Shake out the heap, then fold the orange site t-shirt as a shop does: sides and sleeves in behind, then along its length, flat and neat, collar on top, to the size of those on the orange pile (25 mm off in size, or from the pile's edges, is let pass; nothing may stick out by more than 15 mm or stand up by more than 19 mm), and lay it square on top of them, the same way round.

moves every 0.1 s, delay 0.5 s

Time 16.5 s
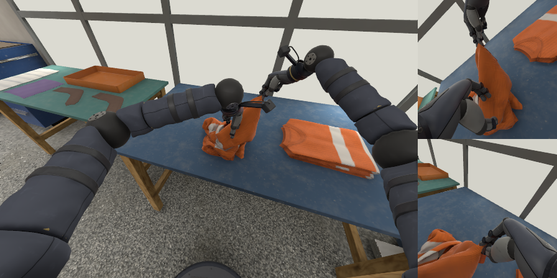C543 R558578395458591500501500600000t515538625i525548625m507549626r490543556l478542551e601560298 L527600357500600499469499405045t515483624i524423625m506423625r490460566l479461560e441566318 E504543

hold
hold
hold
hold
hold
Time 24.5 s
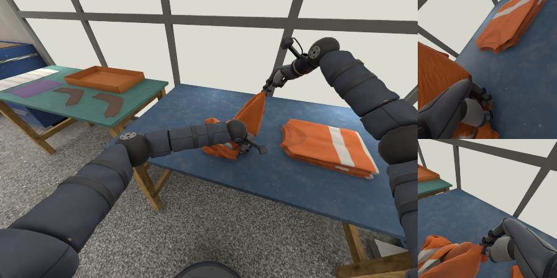C543 R560575396458591503507500600000t515538625i525548625m506548626r490543556l478542551e601558298 L539631361494600507432501427004t515465625i524448626m506443625r490460566l479461560e448579316 E504543

Lt504470487i495513494m499511493r500500497l500500497
Lt506462481i494518492m499516491l501500497
Lr500500497
Lt507466482r500500497l501499497
hold
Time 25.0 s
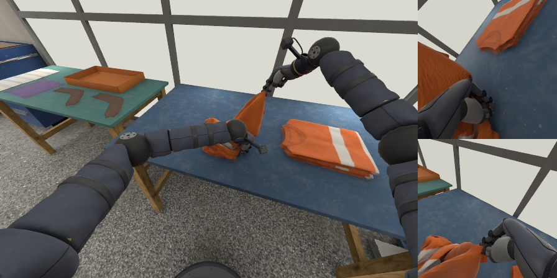C543 R560574396458591503507500600000t515538625i525548625m506548626r490543556l478542551e601558298 L539631361494600507432501427000t514463625i524450626m506447626r490460566l479461560e448579316 E504543

Lr500500497
Lr500500497l500500498
Ll500500498
Lr500499498l500500498
Lr500499498l500499498
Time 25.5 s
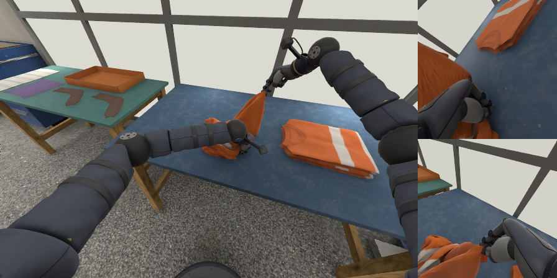C543 R560574396458591503507500600000t515538625i525548625m506548626r490543556l478542551e601558298 L539631360494600507432501427000t512458624i522457623m504447625r490460561l479460555e448579316 E504543

L499501499
L500497496r499499499
L500492493499500500500l500499499
L501484488m501516491r499498499
L500478485
L498475486499497500500
L496474489499494500500
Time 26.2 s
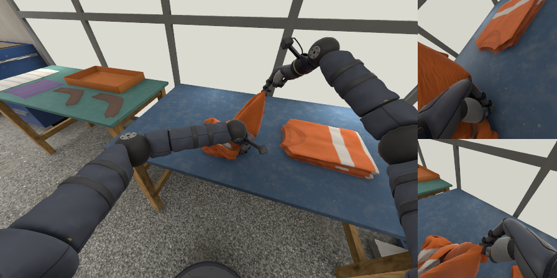C543 R560574396458591503507500600000t515538625i525548625m506548626r490543556l478542551e601558298 L539631360494600507432501427000t512458624i522457623m504446625r491459557l479459551e448579316 E504543

L494474490500493500500e497485503
L493474490500493500500e497483503
L493474490500493500500
L494475490500494500500
L496480492500496501500
